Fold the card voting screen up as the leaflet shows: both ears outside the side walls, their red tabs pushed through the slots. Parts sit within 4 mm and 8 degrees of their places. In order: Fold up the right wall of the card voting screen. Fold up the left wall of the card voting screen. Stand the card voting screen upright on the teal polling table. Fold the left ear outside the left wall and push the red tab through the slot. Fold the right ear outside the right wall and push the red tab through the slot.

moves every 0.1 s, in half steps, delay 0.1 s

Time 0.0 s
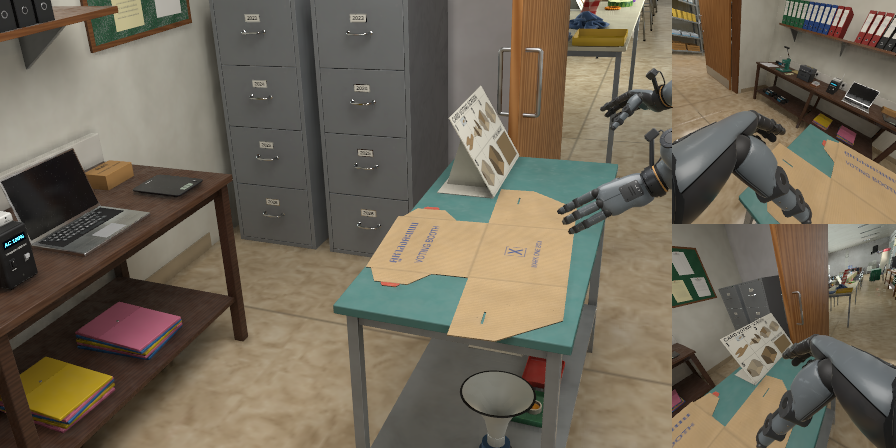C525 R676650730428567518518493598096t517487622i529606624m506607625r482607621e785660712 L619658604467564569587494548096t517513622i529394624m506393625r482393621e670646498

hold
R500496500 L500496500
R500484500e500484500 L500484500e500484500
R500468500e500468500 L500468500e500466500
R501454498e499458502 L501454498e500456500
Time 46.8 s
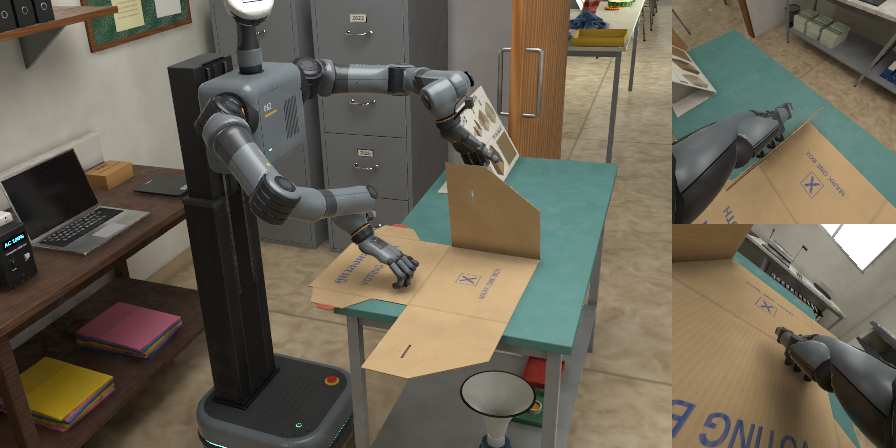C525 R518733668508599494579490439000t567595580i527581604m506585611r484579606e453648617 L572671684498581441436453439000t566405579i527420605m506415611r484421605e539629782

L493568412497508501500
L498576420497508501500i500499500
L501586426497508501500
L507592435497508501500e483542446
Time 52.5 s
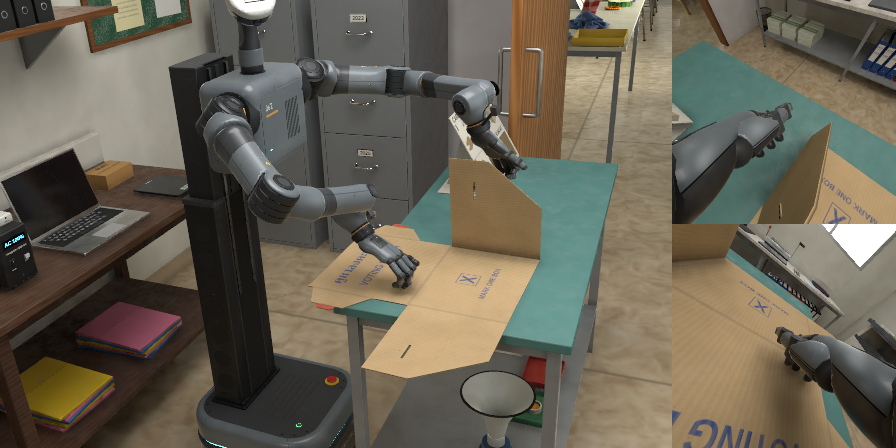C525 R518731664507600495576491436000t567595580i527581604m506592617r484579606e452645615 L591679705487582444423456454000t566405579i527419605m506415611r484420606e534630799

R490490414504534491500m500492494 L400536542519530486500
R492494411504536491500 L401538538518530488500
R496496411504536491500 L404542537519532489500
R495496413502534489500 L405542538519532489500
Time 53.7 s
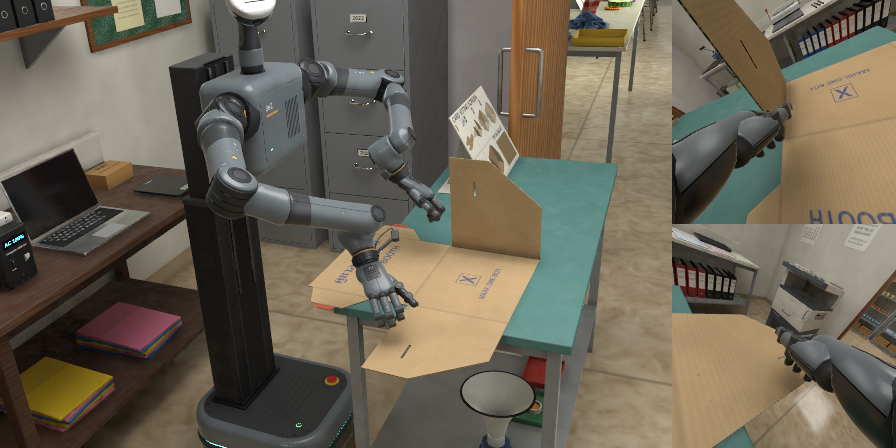C525 R514725607525596489504488401000t567595580i527581604m506585611r484579606e431636605 L540716711494599492401495512000t566405579i527419605m506416611r484420606e530642801

R494494415502534489500 L482570455512520489500e501552441
R495494413504534491500 L488558471506512494500e495538461
R494494415504536491500 L494548487
R492494414502536489500 L498540496
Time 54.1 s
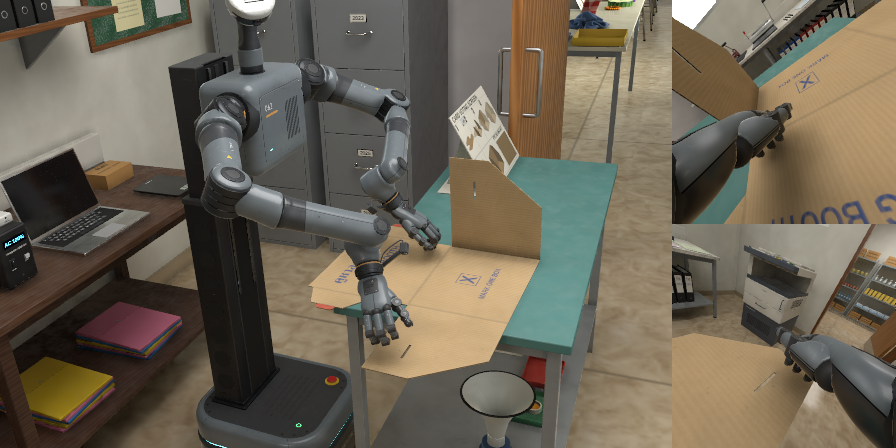C525 R512723588529595485478491403000t567595580i527581604m506585611r484579606e429636604 L537730702500600500403500525000t566405579i527419605m506416611r484420606e530651791

R494494415502534489500 L500522500
R495496417501532491500 Lm500498502
R497500450502520494500
R500500481 Lm500498503
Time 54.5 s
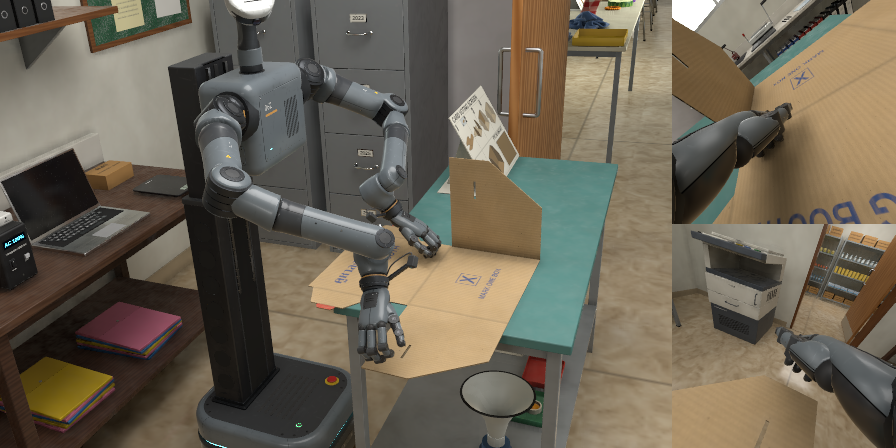C525 R511722570531593479454495411000t567595580i527581604m506585611r484579606e430637605 L537732702502600500403502524000t566405579i527419605m506416608r484420606e529652791

Lm500498504
R502500501499500502500 Lm500497504
Lm500497505
hold
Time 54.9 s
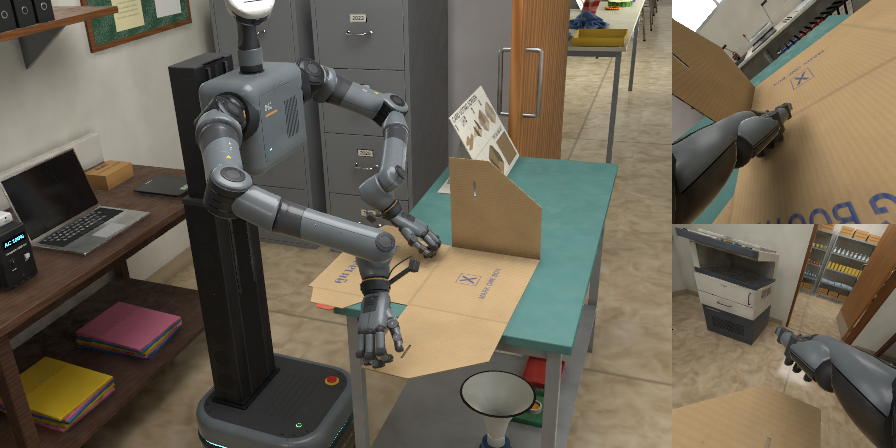C525 R511722570531593479453495412000t567595580i527581604m506585611r484579606e431637605 L537732702502600500403502524000t566405579i527419605m506416609r484420606e529652790

Lm500497505
Lm500496505
R503502499 Lm500496505
R506502499
Lm500495505
hold
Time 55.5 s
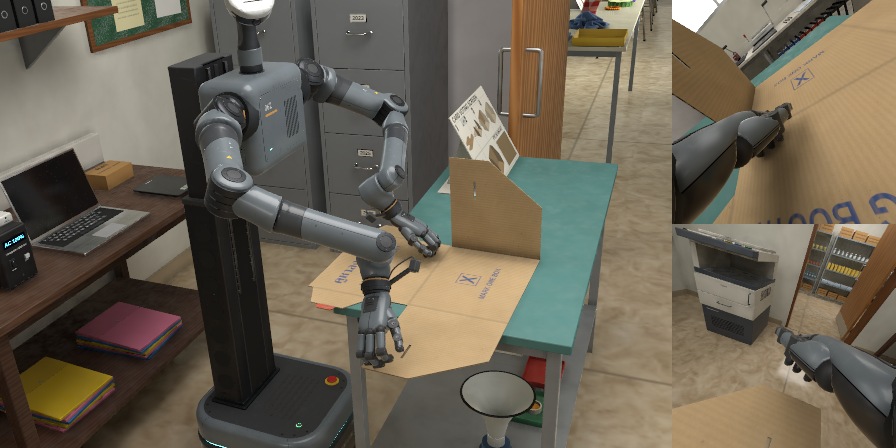C525 R511722569531593478453495412000t567595580i527581604m506585611r484579606e431637605 L537732702502600500403502524000t566405579i527419605m506416610r484420606e529652790

Lm500495506
Lm500494506
R501512498507496500500 L499516502
R497528498519486503500 L499520502
R493540496527480506500 L499522502
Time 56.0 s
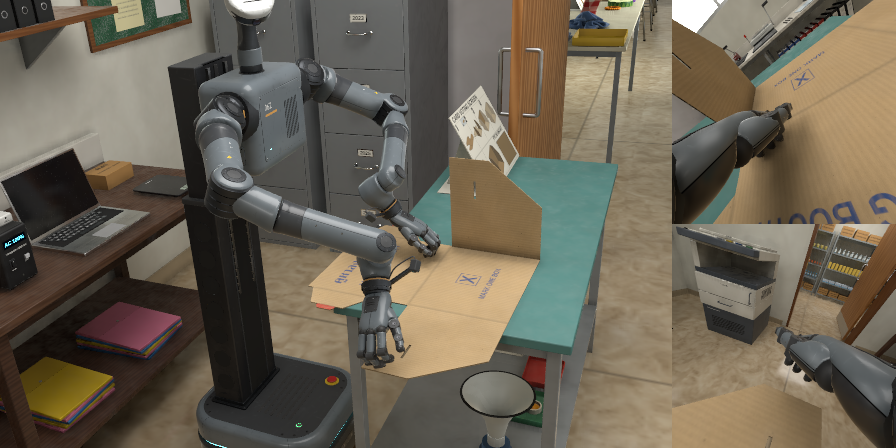C525 R511723570531593481454497411000t567595580i527581604m506585611r484579606e431637605 L537732702502600499403502524000t566405579i527419605m506416611r484420606e529652790

R494546494530478505500 L499522502m500493505
R498554496528480504500
R503562502522484503500 Lm500492505
R511554519515490503500
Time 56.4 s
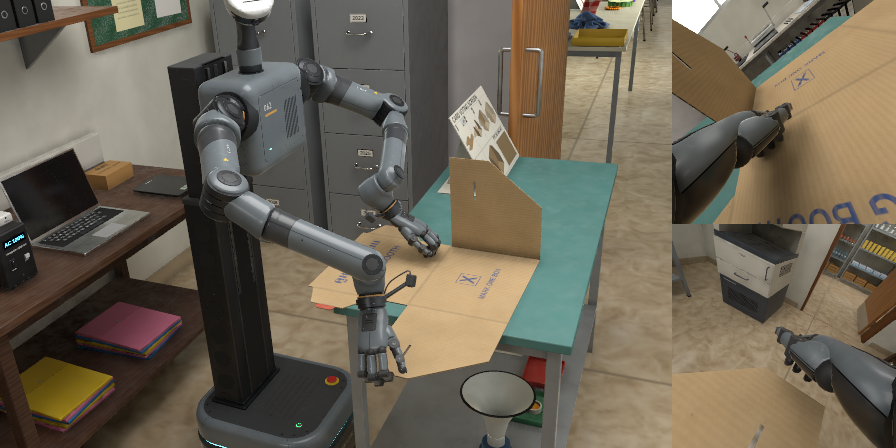C525 R509734570528596507469516406000t567595580i527581604m506585611r484579606e429641606 L537732702503600499403503524000t566405579i527419605m506417610r484420606e529652790

R524530544
R527486546503498499500 Lm500491506
R519442529
R508410513
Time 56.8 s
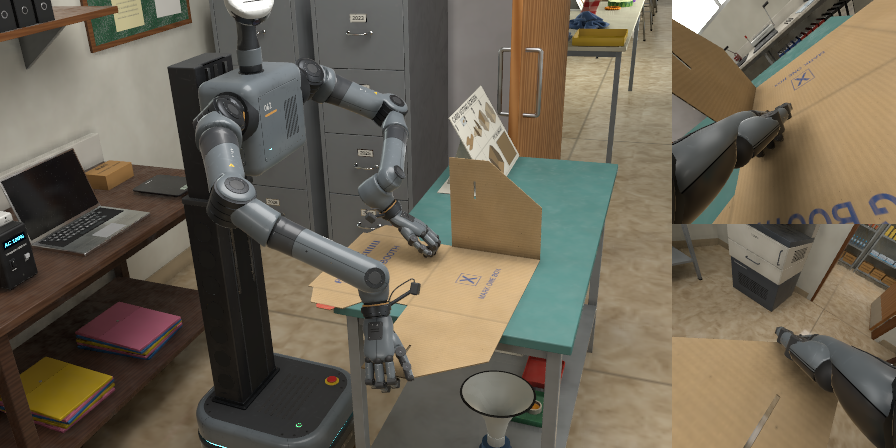C525 R513738578528595513472521406000t567595580i527581604m506585611r484579606e431642606 L537732702503600499403503524000t566405579i527419605m506416610r484420606e529652790

R508396513 Lm500490506
R512394518504500498500
R516394523505500496500 Lm500490507
R521396530508500496500
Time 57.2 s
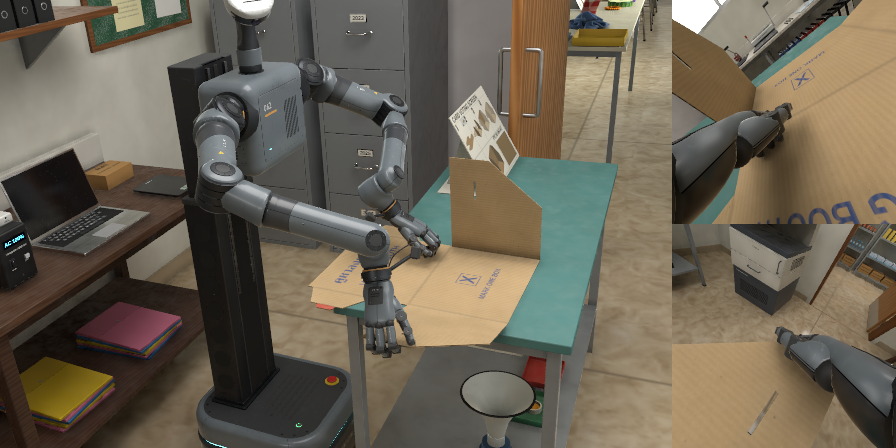C525 R514717581529595514472522406000t567595580i527581604m506585611r484579606e426632603 L537732702503600499403503524000t566405579i527419605m506416610r484420606e529652790

R522402539509500494500i500499500
R527406546509500494500 Lm500489507
R531410554509500494500
R534418561509500494500
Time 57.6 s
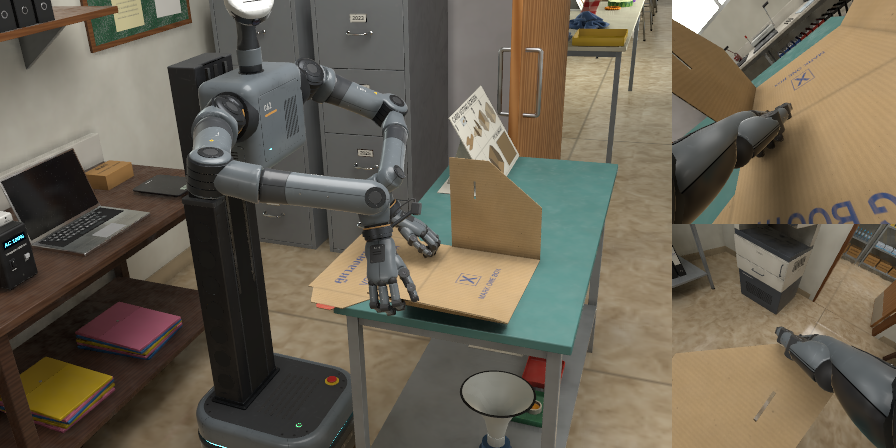C525 R519693591535592519473529408000t567595580i527581605m506585611r484579606e424622602 L537732702503600499403503524000t566405579i527419605m506416610r484420606e529652790

R537426567509498494500
R540434574508496491500
R542440578508494491500
R546448583508494491500
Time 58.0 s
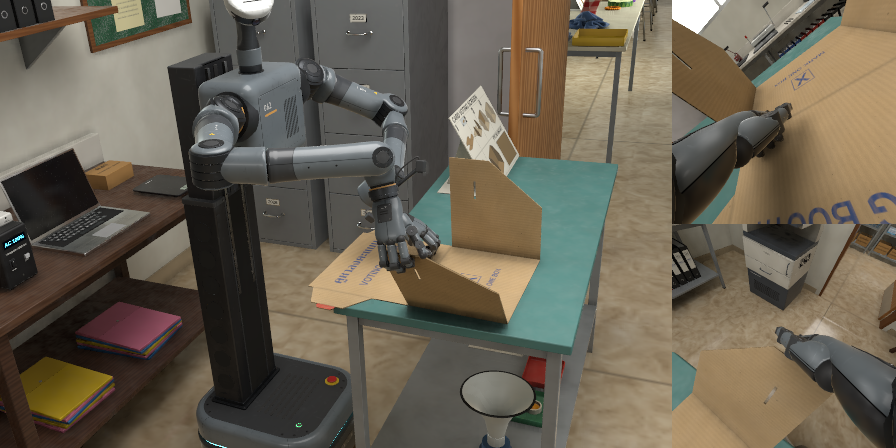C525 R527677607540588525476536410000t567595580i527581605m506585611r484579606e428619602 L537732702503600499403503524000t566405579i527419605m506416610r484420606e529652790

R547456589508494491500
R549468590508496491500
R549478592507496493500 Lm500489506
R554492593507494493500
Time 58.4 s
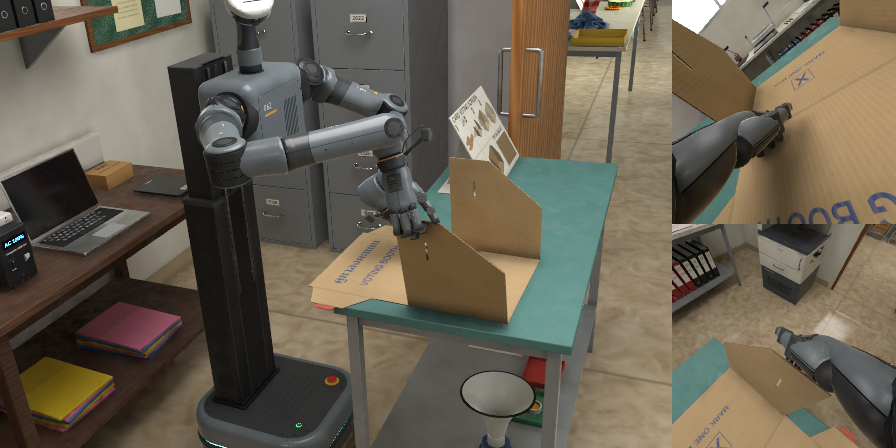C525 R536667626545584531482543411000t567595580i527581605m506585611r484579606e439621604 L537732702503600499403503524000t566405579i527419605m506416610r484420606e529652790

R558506591506492494500
R562524584504494498500
R568538578504494498500 Lm500489506
R571552571502492497500
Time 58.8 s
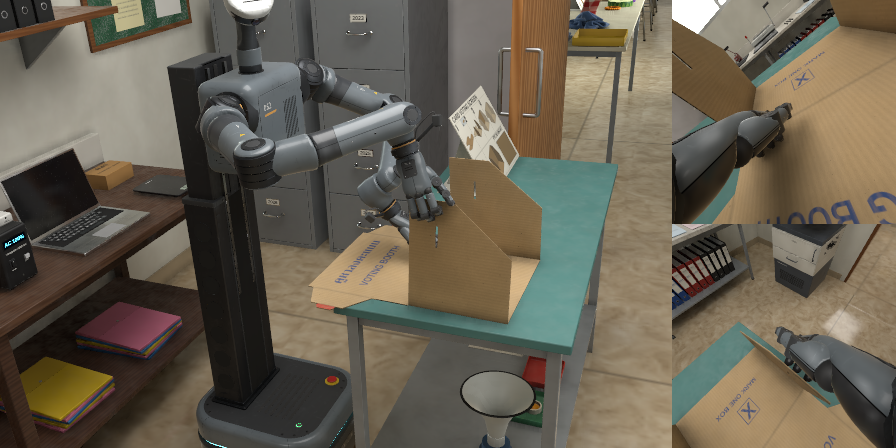C525 R548669646546581536488546412000t567595580i527581605m506585611r484579606e454625610 L537732702503600499403503524000t566405579i527419605m506415610r484420606e529652790

R570564565501492498500
R566574556501492498500i500501500
R563582549504492498500
R558590539504492498500
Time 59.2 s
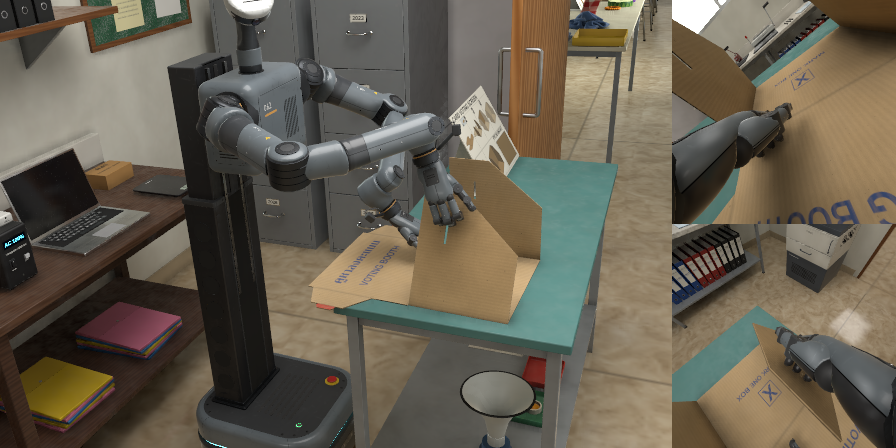C525 R560680659545580539493547412000t567595580i527580605m506585611r484579606e464630618 L537732702503600499403503524000t566405579i527419605m506415610r484420606e529652790

R556596527502492497500
R551602517502492497500
R546604506502492497500
R538596496501494498500
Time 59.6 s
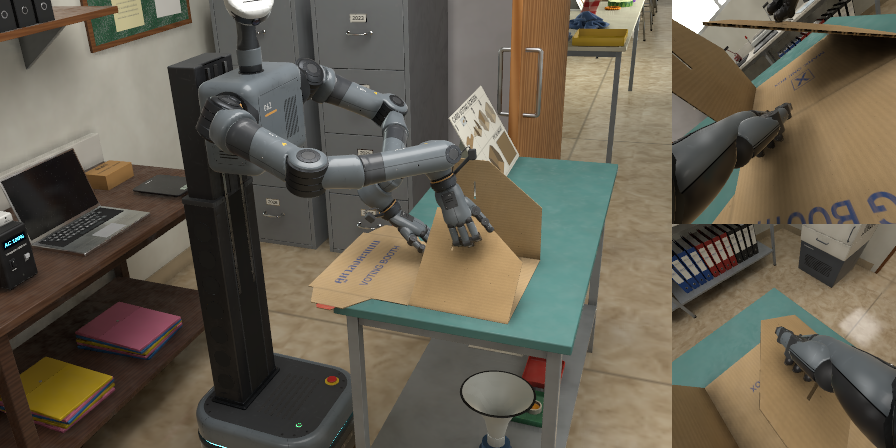C525 R573702666543579544501549413000t567595580i527581605m506585611r484579606e474641631 L537732702503600499403503524000t566405579i527419605m506415610r484420606e529652790

R529578488501496498500
R522564481503498499500
R518558476
R514544478502500501500
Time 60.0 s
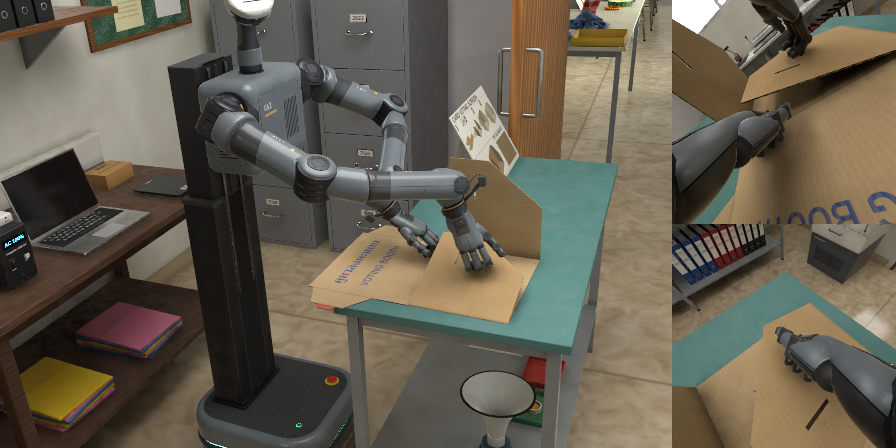C525 R578717665542578547504550413000t567595580i527581605m506585611r484579606e476646638 L537732702503600499403503524000t566405579i527419605m506415610r484420606e529652790

R509524487
hold
hold
hold
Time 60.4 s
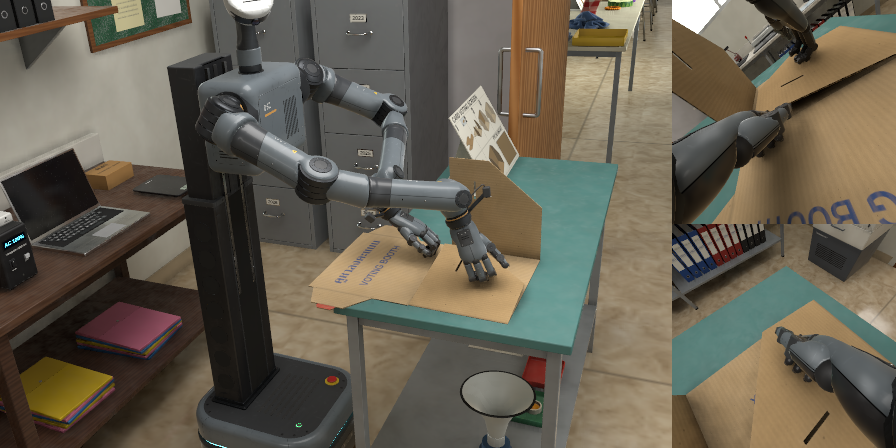C525 R579720663542578547504550414000t567595580i527581605m506584611r484578605e476647639 L537732702503600499403503524000t566405579i527419605m506415610r484420606e529652790

Rm500501500r500502501
hold
hold
Rr500502501
Rr500503500
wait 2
R491464492501500498500r500503501e485494468
R480420487498502499500e473476444
R476400467r500500501 Lm500490507
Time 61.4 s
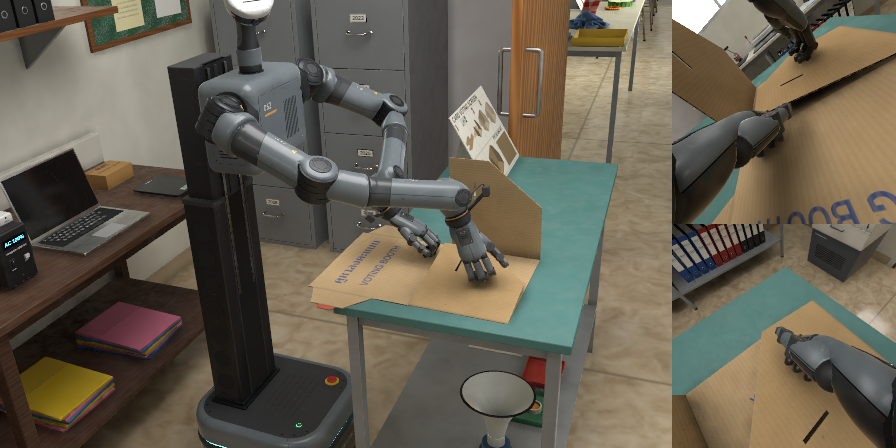C525 R577715662542578546504550413000t567595580i527581605m506585611r484581606e474644633 L537732702503600499403503524000t566405579i527419605m506415610r484420606e529653790

R474408452500500500500r500498500
R475410440r500498499
R472414434
R467424426
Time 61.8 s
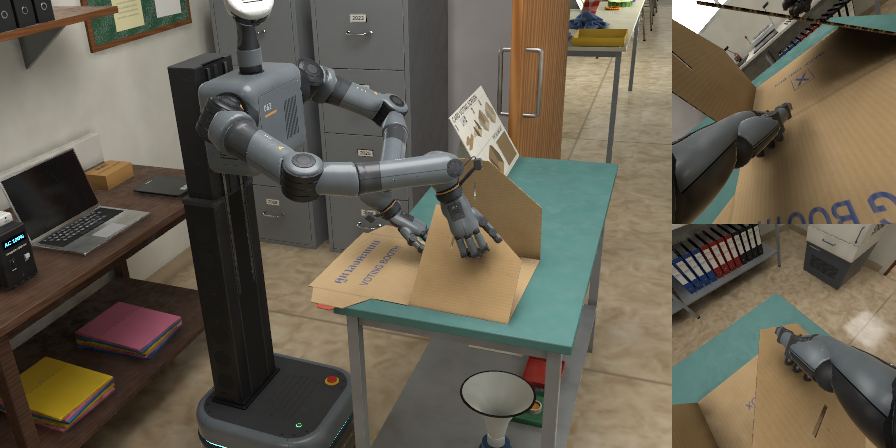C525 R571694652543578545503549413000t567595580i527581605m506585611r484579606e466636621 L537732702503600499403503524000t566405579i527419605m506416611r484420606e529653790

R465432419 Lm500489506
R462444413
R460456409500498500500
R458470403
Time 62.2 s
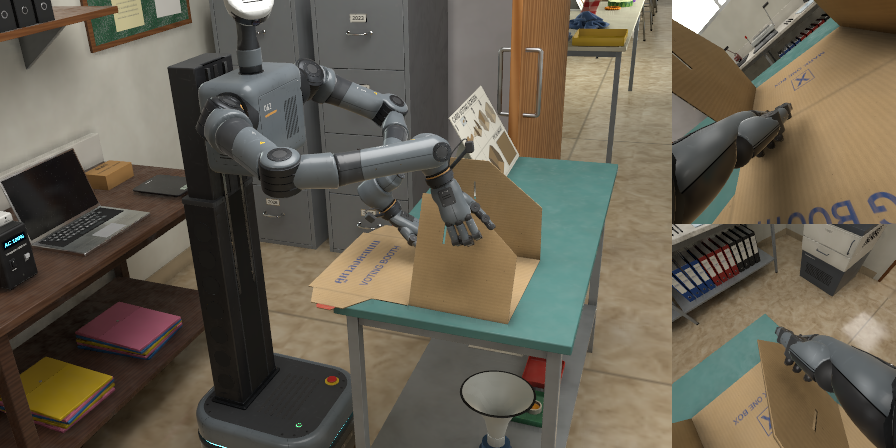C525 R564682638543578546503549413000t567595580i527581605m506585611r484579605e457631613 L537732702503600499403503524000t566405579i527419605m506415610r484420606e529653790

R459474406
R474452435
R489422466 L502516501
R501406491 L498488503
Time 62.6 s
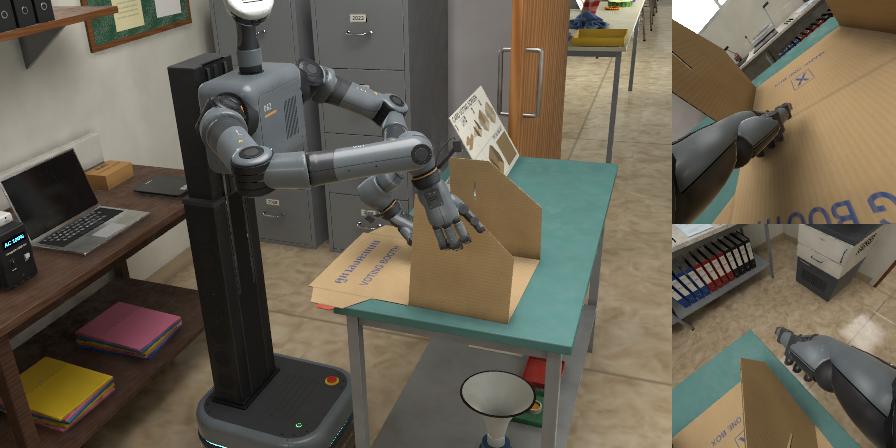C525 R554673620543578546504549413000t567595580i527581605m506585611r484579605e445626607 L537732702503600499403503524000t566405579i527419605m506415610r484420606e529653790

R504410501498500503500 L495456504500504507500
R502426508493506507500 L492442504499514504500
R495452516485514512500 L481448507499526502500m500507496
R491474521477520513500 L472464513497532501500m500510495
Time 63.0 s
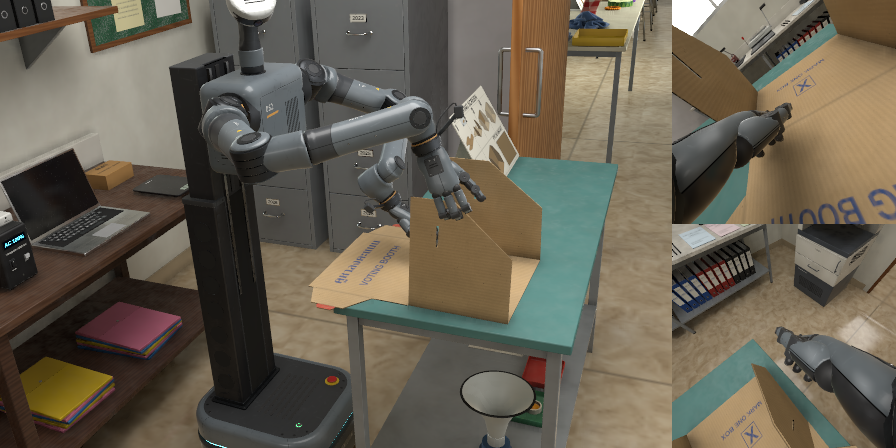C525 R554653619542581542499546411000t567595580i527581605m506585611r484579605e448616607 L535723702501600499405501531000t566405579i527419605m506405616r484420606e531646795

R495490526473522516500 L468476515497534501500m500509495
R496500528473522518500 L470482513497536501500
R497504527473522518500 L471482512497536501500
R496504524473522518500 L470482513497536501500
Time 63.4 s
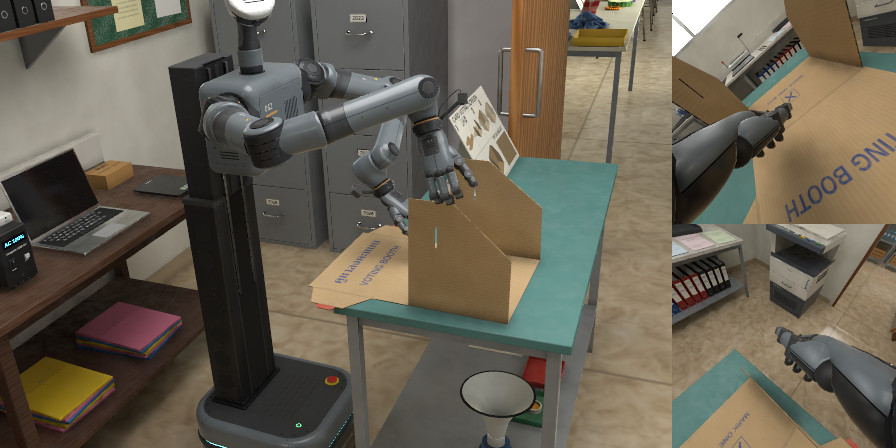C525 R553651624537591519480528406000t567595580i527581605m506585611r484579605e458611612 L528718705501600497416502555000t566405579i527419605m506415611r484420606e531638802

R493502524473524518500 L468482512496536499500
R492500526473524518500e552466544 L466482511494534501500
R493502524475520517500e545458544 L468484512497534501500
R498500513483512511500e526472529 L470484513497536501500
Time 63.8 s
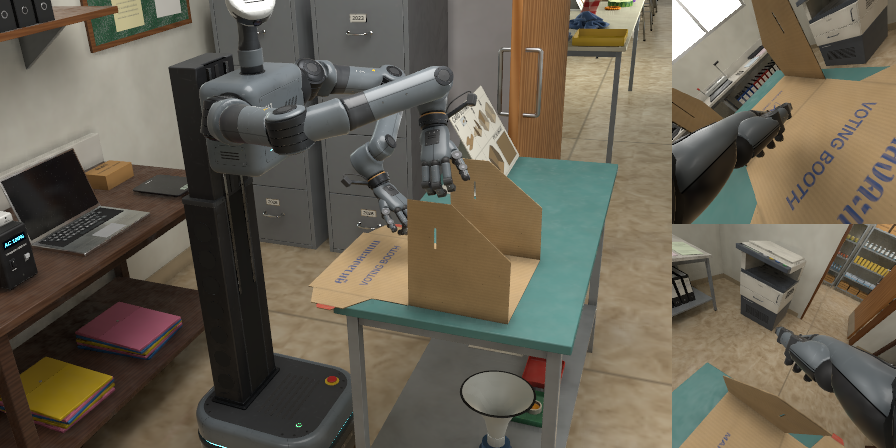C525 R551651628526597495462506408000t567595580i527581605m506585611r484579605e468605621 L521714708500600494433504574000t566405579i527419605m506415611r484420606e530631809

L468484512496536499500
L467482510496534499500
L470484509497532501500
L481490507499520502500
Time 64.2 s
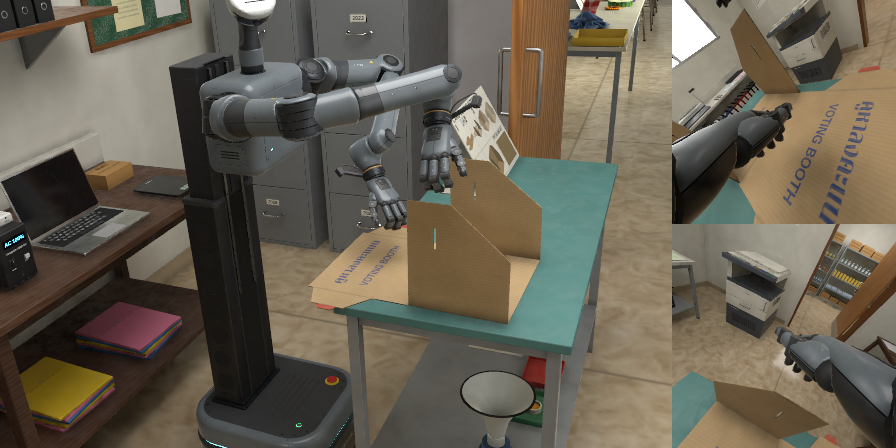C525 R551651629522597490458500409000t567595580i527581605m506585611r484579605e470604622 L514710710499600492455507589000t566405579i527419605m506415611r484420606e528624813

R499500502
hold
L502500501500500500500
L500500500
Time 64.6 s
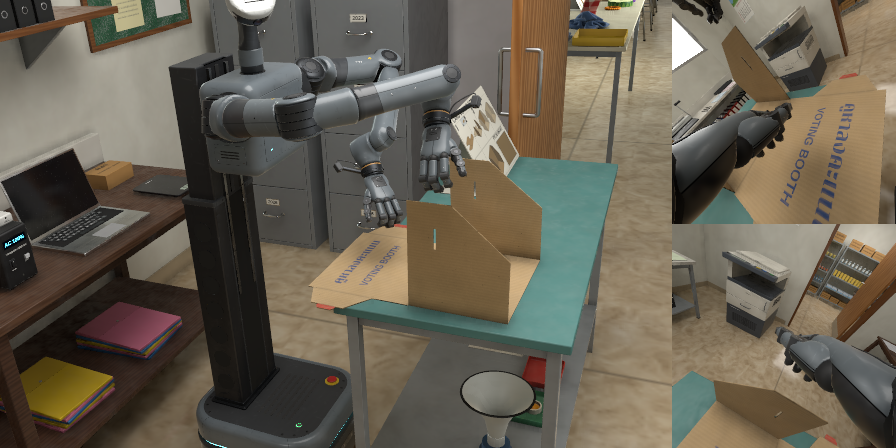C525 R551651629522597490458500409000t567595580i527581605m506585611r484579605e470604622 L513709711498600491460507592000t566405579i527419605m506415611r484420606e528623814

hold
hold
L499500502
L497498501
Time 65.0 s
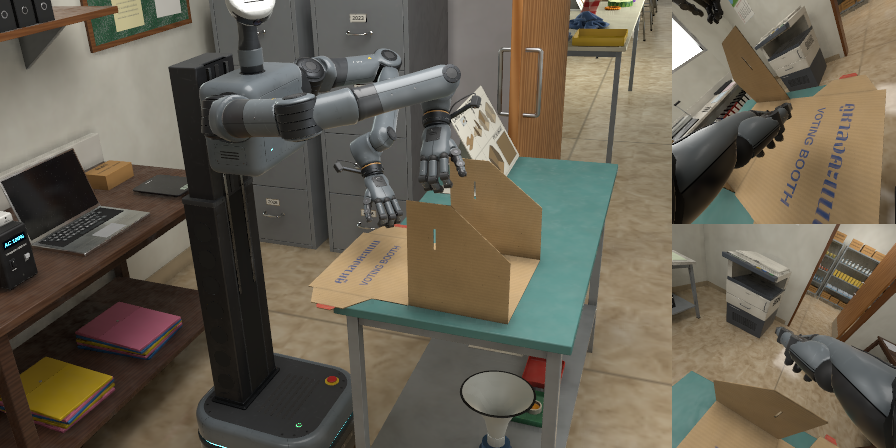C525 R551651629522597490458500409000t567595580i527581605m506585611r484579605e470604622 L513709711498600491460507592000t566405579i527419605m506415611r484420606e528623814

R497500501 L497498501
hold
hold
hold
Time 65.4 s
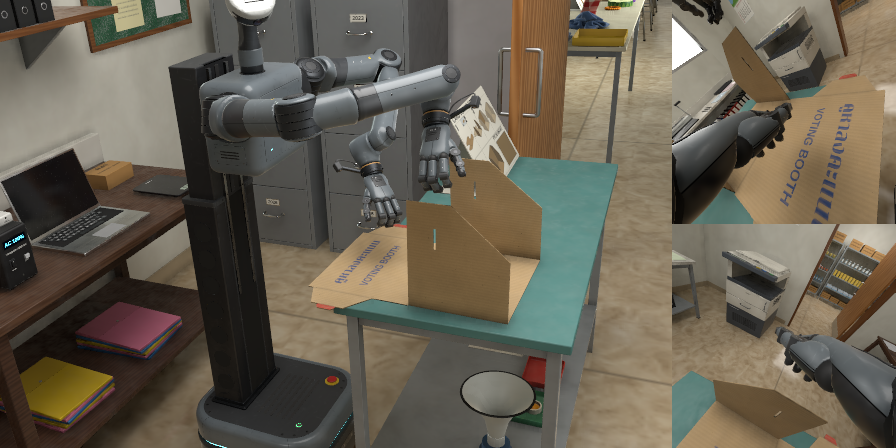C525 R550651629522597490458500409000t567595580i527581605m506585611r484579605e470604622 L512709711498600491460507592000t566405579i527419605m506415611r484420606e527623814

Lt501500501
Lt508511507i500497507m500499501
R500500500 Lt511540526i501489517m500493507r500498503
Lt492571540i501480518m500487510r499487512
Lt454590537i502478510m500481511r498478514
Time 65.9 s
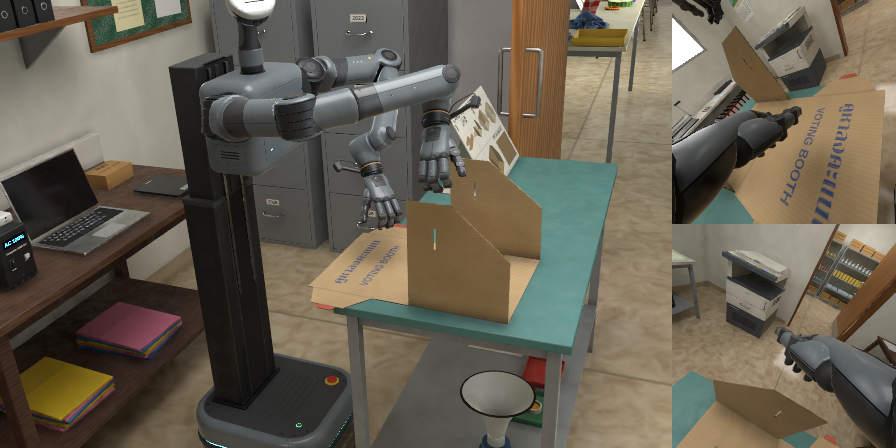C525 R550651629522597490458500409000t567595580i527581605m506585611r484579605e470604622 L513709711498600491460507592000t577426594i528411618m506411615r484419608e527623814

Lt441574520i501488503m500488507r498478510
Lt455542504m500494503r499488504
Lt479519496m500497501
Lt493507498r500498500
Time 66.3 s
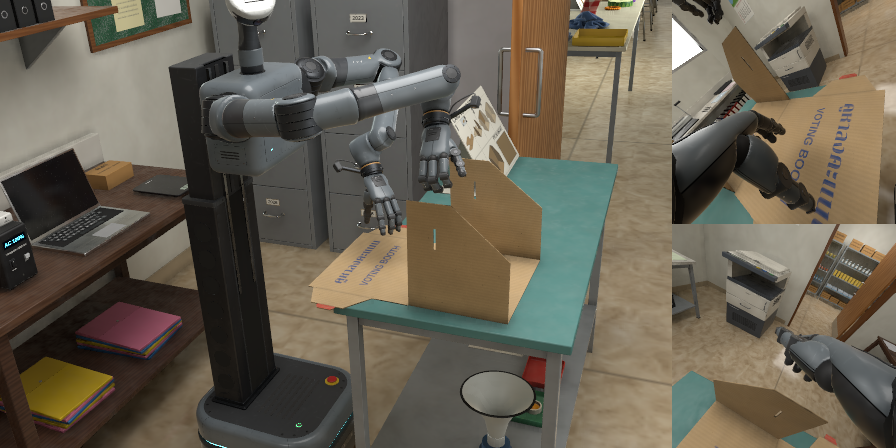C525 R550651629522597490458500409000t567595580i527581605m506585611r484579605e470604622 L512709711498600491460507592096t520510623i529394623m506395624r482395621e527623814

Lr500498500
Rt501499500i500500501
Rt509488508i500503508m500501502r500501501 Lt499500500
Rt510459527i501512517m500507507r500504505
Rt491428541i502524516m500513511r499515513
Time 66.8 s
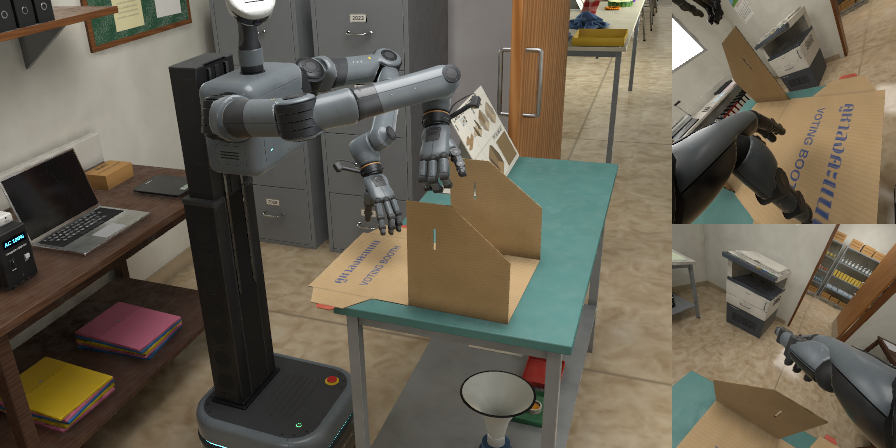C525 R550651629522597490458500409000t572589583i527583610m506586612r484580606e470604622 L513709711498600491460507592096t517513622i529394623m506393624r482393621e527623814

Rt451410536m500519511r499519514
Rt446431520i501510503r498522509
Rt457462504m500508503
Rt481481496i500500501
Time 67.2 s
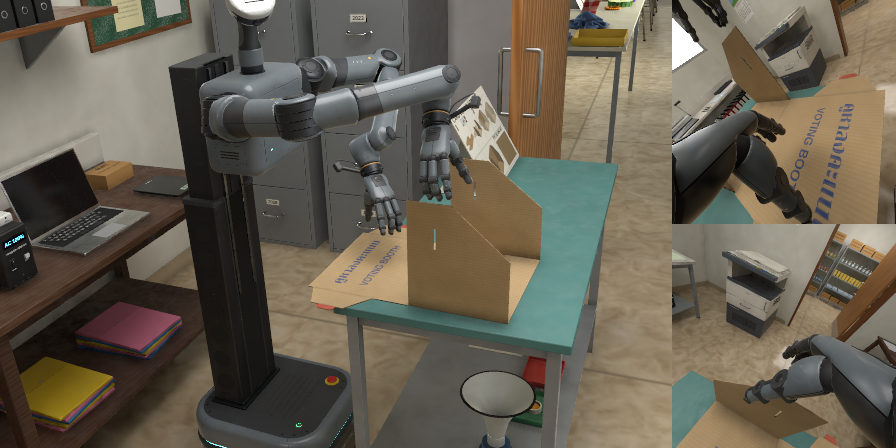C525 R550651629522597490458500409084t539505626i529606623m506605624r483600620e470604622 L513709711498600491460507592096t517513622i529394623m506393624r482393621e527623814

Rt490491497m500501500
hold
hold
hold
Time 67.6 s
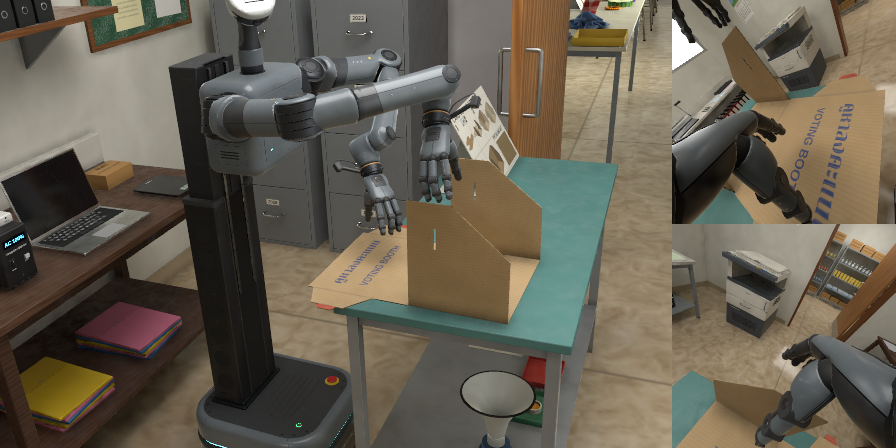C525 R550651629522597490458500409096t517487622i529604624m506607625r482607621e470604622 L513709711498600491460507592096t517513622i529394623m506393624r482393621e527623814

hold
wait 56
R500512488500502500500t500508502i500499501m500498500r500497500e500498500 L483504501485500497500t500499500i500505501m500502500r500502500
R500524478500504500500t500513502i499493501m500493500r501492500e498494499 L465510499471500497500t500493502i499511501m500508500r501507500e460548546
R499520483t500517502i499488501m500488500r501487500e498494499 L461508498471500497500t500488502i499515501m500512500r501512500e440572559
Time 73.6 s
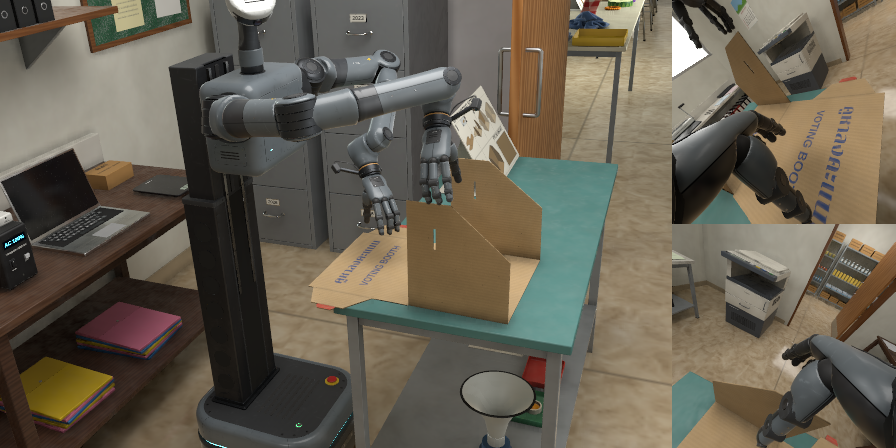C525 R551653627522597489457500410096t517490623i529603624m506606625r482605621e469604622 L510710711499599484461514591096t517512622i529397624m506394624r482394621e526624815

R498508496t500513500i499488500m500488500r501487500e500496500 L476504501478500497500t500484501i499513500m500512500r501512500e426574561
R499504502t500510500i499490500m500488500r501487500e500496500 L482506502482500498500t500487500i499512500m500512500r501512500e418574556
R500506500t500510499i499490499m500488500r501487500e502496501 L484506502485498497500t500490500i499512500m500512500r501512500e413570548
R500508500t500513500i499489500m500488500r501488500e502498501 L480508501481498497500t500489500i499511500m500512500r501512500e399570544
